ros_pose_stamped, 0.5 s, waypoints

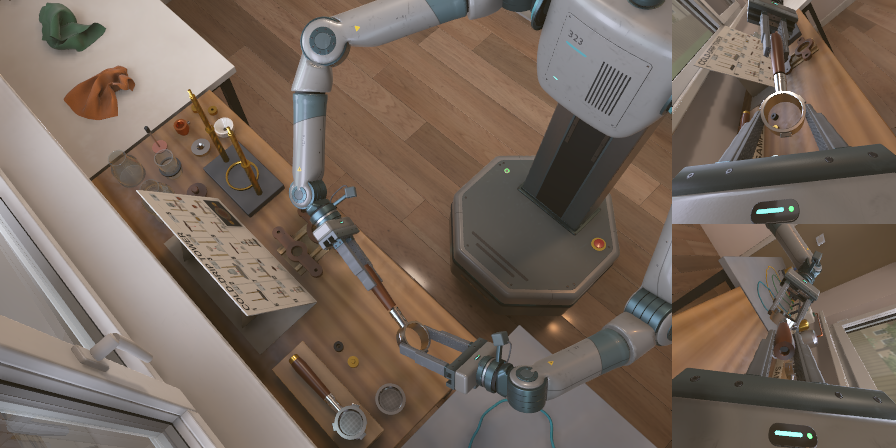R 689 -59 905, 12 97 -21, 56 11 82, 30. L 706 97 871, 26 -87 -42, -86 -1 -51, 71. Base. Camera 933 271 2148, -20 -36 -91, -74 66 -10
right_pose: {position: {x: 0.6890, y: -0.0594, z: 0.9047}, orientation: {x: -0.264, y: -0.733, z: -0.611, w: 0.139}}
right_gripper: {position: 0.0299}
left_pose: {position: {x: 0.7056, y: 0.0971, z: 0.8714}, orientation: {x: 0.499, y: -0.680, z: 0.507, w: 0.179}}
left_gripper: {position: 0.0710}
base: {forward: 0.0000, left: 0.0000, turn_left: 0.000}

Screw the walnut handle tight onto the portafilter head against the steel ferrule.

right_pose: {position: {x: 0.6887, y: -0.0595, z: 0.9055}, orientation: {x: -0.056, y: -0.777, z: -0.626, w: -0.029}}
right_gripper: {position: 0.0449}
left_pose: {position: {x: 0.7059, y: 0.0974, z: 0.8719}, orientation: {x: 0.500, y: -0.680, z: 0.507, w: 0.176}}
left_gripper: {position: 0.0609}
